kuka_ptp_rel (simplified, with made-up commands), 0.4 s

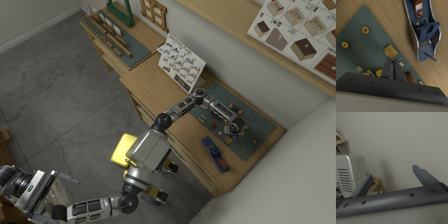R joints 58 145 47 70 -38 115 -158, -39 -273 683, 97 6 -24, 8 -99 7, 110. L joints 67 65 -64 96 -99 97 -48, 449 366 105, 0 1 -100, -97 -24 0, 8. Torso joints 436. Base. Camera 314 -164 1321, -23 41 -88, 93 37 -7

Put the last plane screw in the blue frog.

R: PTP_REL {A1 -0.22, A2 0.21, A3 0.02, A4 -0.39, A5 -0.03, A6 0.03, A7 -0.17}
L: PTP_REL {A1 0.78, A2 -6.66, A3 -2.87, A4 14.66, A5 -0.05, A6 1.74, A7 45.93}
L: GRIP(0.0)
SET_torso({t1 -1.3})
